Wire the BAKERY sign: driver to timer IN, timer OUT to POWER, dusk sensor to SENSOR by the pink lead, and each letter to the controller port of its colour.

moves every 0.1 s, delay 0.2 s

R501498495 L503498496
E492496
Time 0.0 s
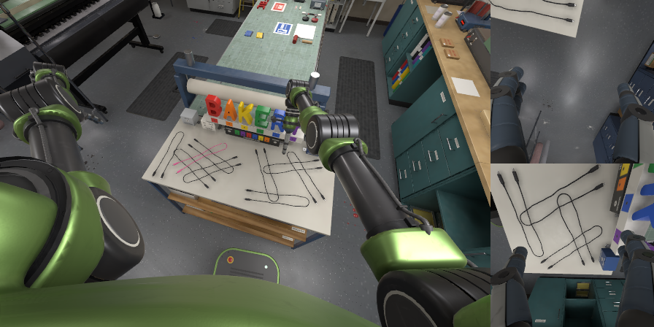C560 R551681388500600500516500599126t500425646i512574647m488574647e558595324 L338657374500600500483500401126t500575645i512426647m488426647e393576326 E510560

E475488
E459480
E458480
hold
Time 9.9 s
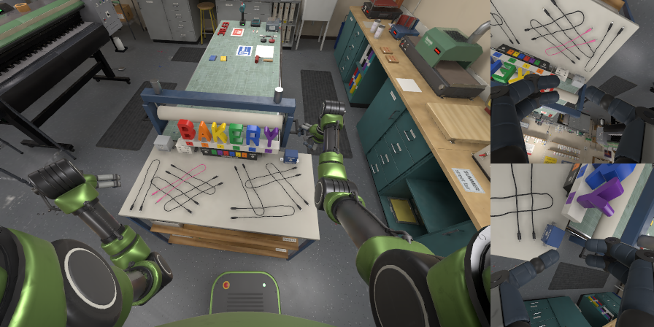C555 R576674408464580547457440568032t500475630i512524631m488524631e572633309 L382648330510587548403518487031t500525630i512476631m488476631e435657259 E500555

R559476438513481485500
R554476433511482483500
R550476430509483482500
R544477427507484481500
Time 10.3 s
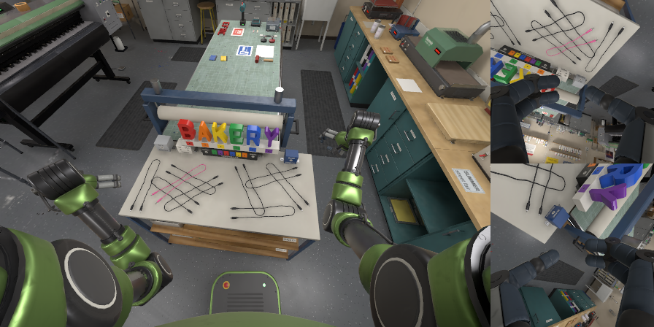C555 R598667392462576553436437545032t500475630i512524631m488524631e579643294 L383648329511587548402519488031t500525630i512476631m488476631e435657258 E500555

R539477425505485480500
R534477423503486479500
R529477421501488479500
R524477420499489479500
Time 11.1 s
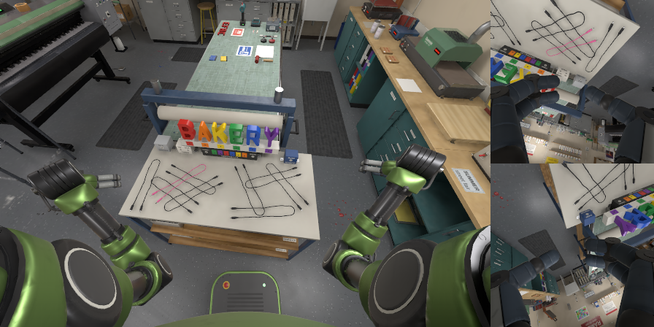C555 R622652346480583551406468515032t500475630i512524631m488524631e576655267 L383648330511587548402519488031t500525630i512476631m488476631e435657259 E500555

hold
hold
hold
hold
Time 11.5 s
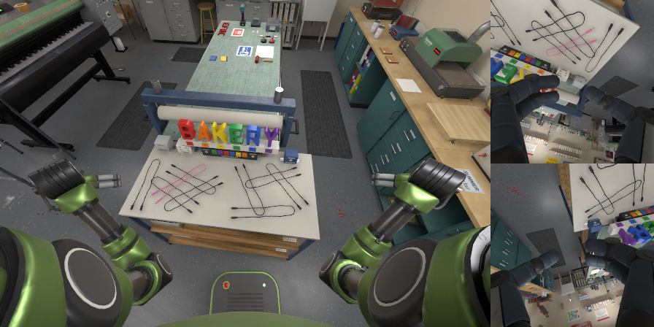C555 R625648332488587549402481510032t500475630i512524631m488524631e574657261 L383648330511587548402519488031t500525630i512476631m488476631e435657259 E500555

R500500498
hold
hold
R500499498 L499500499
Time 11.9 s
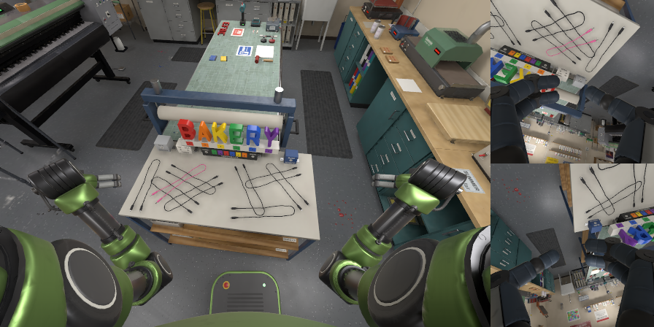C555 R625648332488587548402481509032t500475630i512524631m488524631e574657261 L383648330511587548402519488031t500525630i512476631m488476631e435657259 E500555

R500499498 L498501499
hold
R500500498
hold
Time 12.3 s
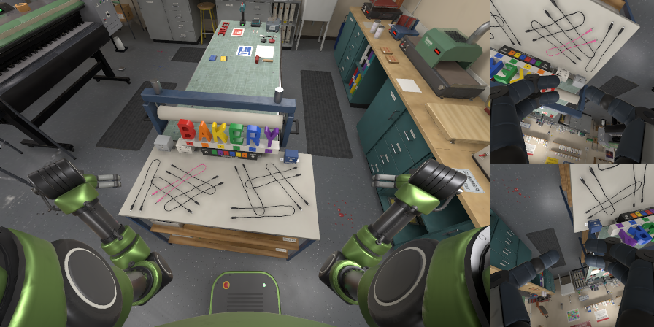C555 R625648332488587548402481510032t500475630i512524631m488524631e574657261 L383649330511587548402519488031t500525630i512476631m488476631e435657259 E500555

hold
L500500499
R500503499e500504501 L500503499e500505500
R500509499e500510501 L500509499e500510500
R500515499e500516501 L501515499e500517500
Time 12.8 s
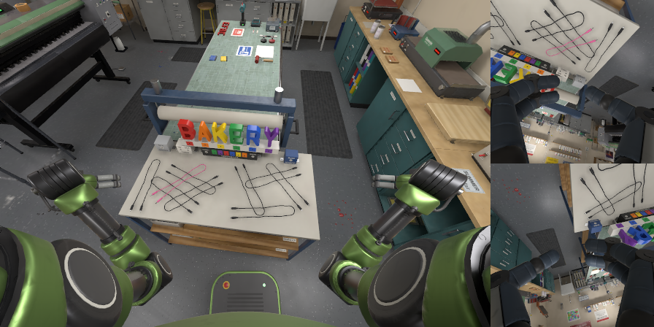C555 R625649332488587548402481509032t500475630i512524631m488524631e573657261 L382649330511587548402519488031t500525630i512476631m488476631e435657259 E500555

R500521499e500522501 L500521499e500522500
R500526499e499526500 L500526499e501526499
R500532498e497528498 L500532498e503529497
R500532498e497529498 L500532498e503529497
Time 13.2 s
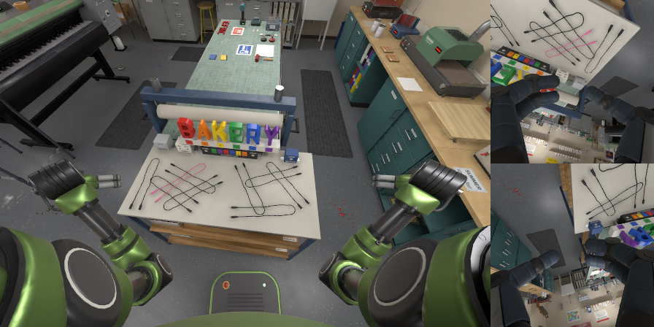C555 R625649332488587548402481510032t500475630i512524631m488524631e573657261 L383649330511587548402519488031t500525630i512476631m488476631e435657259 E500555

R500530498e498529498 L500530498e502529498
R500528499e500528500 L500528499e501528500
R500528499e500528500 L500528499e500528500
R500528499e500528500 L500528499e501528500
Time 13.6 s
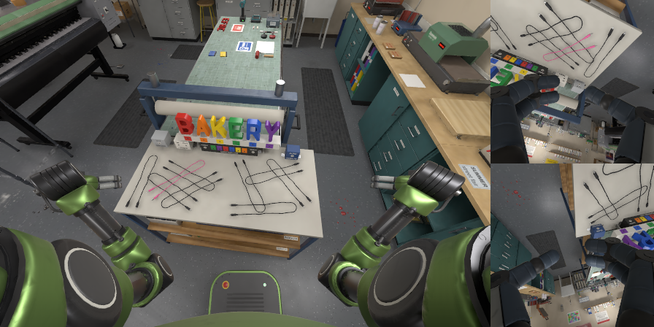C555 R625650331488587548402481510032t500475630i512524631m488524631e573658260 L383650330511587548402519488031t500525630i512476631m488476631e436658258 E500555

R500527499e500528501 L500527499e500528500
R500528499e500528500 L500528499e501528500
R500527499e500528501 L500527499e500528500
R500526499e501528501 L500526499e500528500
